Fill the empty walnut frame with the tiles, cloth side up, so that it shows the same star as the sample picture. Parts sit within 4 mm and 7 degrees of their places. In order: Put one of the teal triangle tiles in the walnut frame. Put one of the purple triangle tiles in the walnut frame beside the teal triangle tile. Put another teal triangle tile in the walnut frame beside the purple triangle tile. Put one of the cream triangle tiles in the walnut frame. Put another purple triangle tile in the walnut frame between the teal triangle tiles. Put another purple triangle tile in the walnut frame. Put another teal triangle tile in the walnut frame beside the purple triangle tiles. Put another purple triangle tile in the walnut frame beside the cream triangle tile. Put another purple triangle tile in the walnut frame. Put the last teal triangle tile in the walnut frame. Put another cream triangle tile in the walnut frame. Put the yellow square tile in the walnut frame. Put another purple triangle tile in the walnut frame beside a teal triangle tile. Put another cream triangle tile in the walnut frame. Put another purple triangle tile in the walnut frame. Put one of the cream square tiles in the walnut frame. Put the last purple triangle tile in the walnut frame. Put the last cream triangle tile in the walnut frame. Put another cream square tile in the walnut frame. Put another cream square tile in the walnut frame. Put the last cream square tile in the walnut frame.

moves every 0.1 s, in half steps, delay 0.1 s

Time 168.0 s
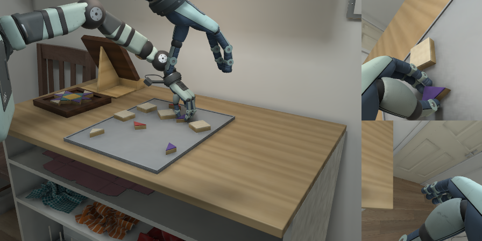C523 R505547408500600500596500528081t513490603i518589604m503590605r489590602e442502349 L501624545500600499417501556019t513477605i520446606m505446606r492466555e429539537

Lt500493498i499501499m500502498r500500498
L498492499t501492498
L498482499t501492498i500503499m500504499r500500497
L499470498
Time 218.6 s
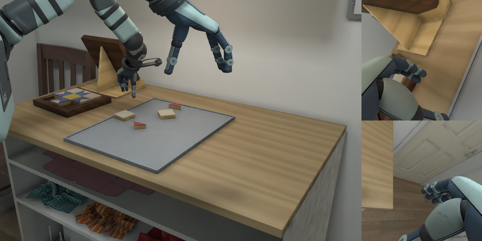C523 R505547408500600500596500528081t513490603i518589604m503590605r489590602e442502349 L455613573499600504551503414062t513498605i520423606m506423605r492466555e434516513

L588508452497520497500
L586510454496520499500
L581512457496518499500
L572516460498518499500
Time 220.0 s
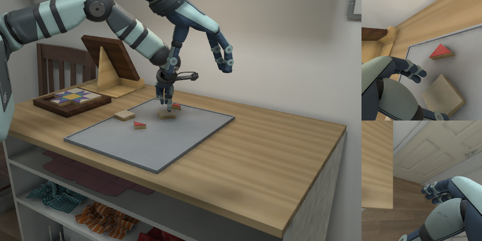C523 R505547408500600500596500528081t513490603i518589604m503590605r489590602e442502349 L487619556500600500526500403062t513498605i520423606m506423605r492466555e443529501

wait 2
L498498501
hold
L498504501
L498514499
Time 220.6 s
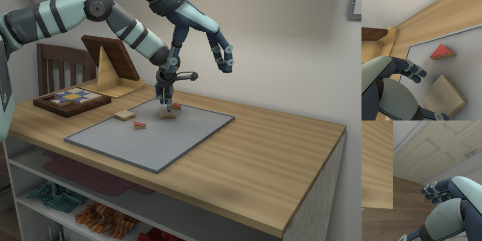C523 R505547408500600500596500528081t513490603i518589604m503590605r489590602e442502349 L487619556500600500526500403062t513498605i520423606m506423605r492466555e443529501

L498522499
L498524501
L498518501t500498500i500501500m500502500
L496512501t500497500i499500500
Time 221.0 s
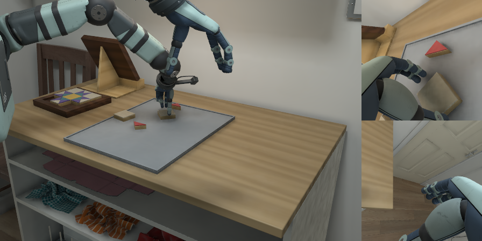C523 R505547408500600500596500528081t513490603i518589604m503590605r489590602e442502349 L487623556500600500526500403062t513498605i520423606m506423605r492466555e443532502

L498506499t500500499i500499500
Lt500500499
Lt500495500i500502500m500503500r500500499
Lt500500501m499500500r499500500
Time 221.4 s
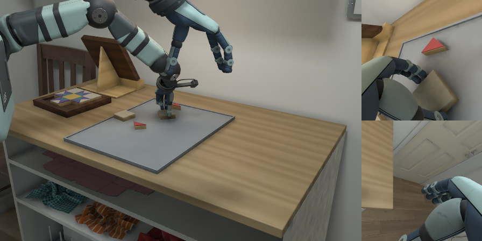C523 R505547408500600500596500528081t513490603i518589604m503590605r489590602e442502349 L487625556500600500526500404057t513495604i520424606m506426605r492466555e444533502

Lt500496500i500501499m500503500
Lt500496500i500503500m500505500r500500501
Lt500494500i500506500
Lt499500500i500505500m500502500
Lt500501500i500504500m500499500
Lt500497500i500499500m500501500
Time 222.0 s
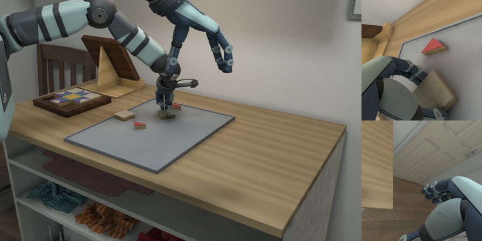C523 R505547408500600500596500528081t513490603i518589604m503590605r489590602e442502349 L487625556500600500526500403051t513493605i520429606m505429605r492466556e444533502

Lt501491500i500501500m500504500r500500498
hold
L496494501i500503500r500500497
L496488501i500504500m500505499
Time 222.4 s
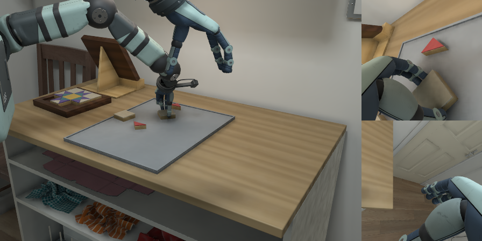C523 R505547408500600500596500528081t513490603i518589604m503590605r489590602e442502349 L487625556500600500526500403050t513491605i520429605m505429606r492466554e444533502

L498478501r500500498
L498466501r500500498
L482462503498496499500r500500498
L459466507498488499500
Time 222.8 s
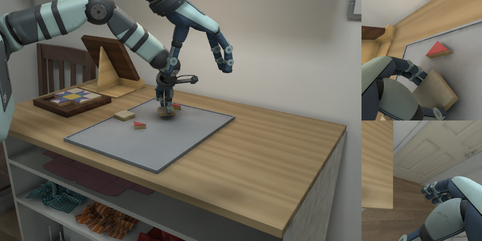C523 R505547408500600500596500528081t513490603i518589604m503590605r489590602e442502349 L487620556500600500526500403050t513492605i520429606m505430605r492466552e443530502

L430472513500482500500r500500498
L406480517500478500500e476450512
L393486519500478500500
L388488520500480500500
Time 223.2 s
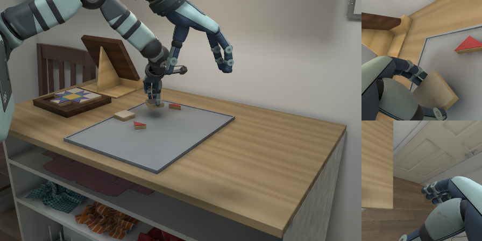C523 R505547408500600500596500528081t513490603i518589604m503590605r489590602e442502349 L474615559501600500537500407050t513492605i520429606m505430605r492466550e438520504

L390492523500480500500r500499499
L388494522500480500500
L390496521500482500500
L388496520500482500500
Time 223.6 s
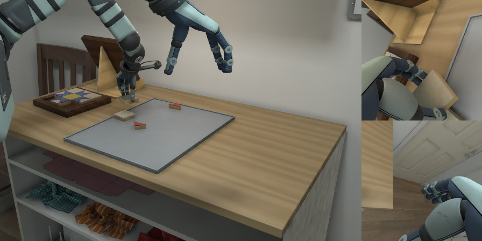C523 R505547408500600500596500528081t513490603i518589604m503590605r489590602e442502349 L450613563501600500550500414050t513492605i520429606m505430605r492465549e431510510

L390498521500482500500
L388500520499482502500
L388502520499480502500
L388504520500480500500
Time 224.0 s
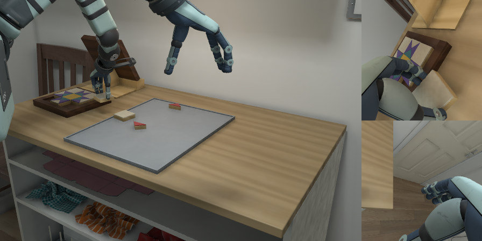C523 R505547408500600500596500528081t513490603i518589604m503590605r489590602e442502349 L430612567501600500560499420050t513492605i520429606m505430605r492465548e423504518

L392506521500480500500
L399508519500480500500
L415512515500480500500
L437516509500482500500
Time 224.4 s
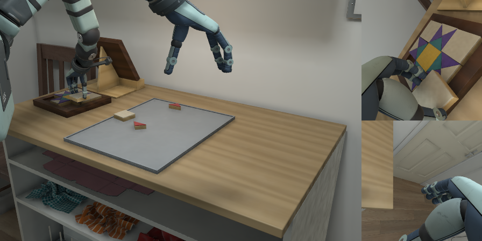C523 R505547408500600500596500528081t513490603i518589604m503590605r489590602e442502349 L405614573501600500572499431050t513492605i520429606m505430605r492465548e415503527

L463512506502488501500
L483506501
hold
hold
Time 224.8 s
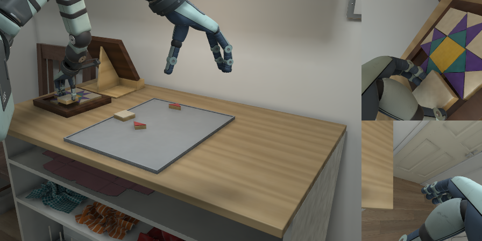C523 R505547408500600500596500528081t513490603i518589604m503590605r489590602e442502349 L396617574501600501578500438050t513492605i520429606m505430605r492465548e412505532

hold
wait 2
Lt499493500i499503500r500499500
L501498498
hold
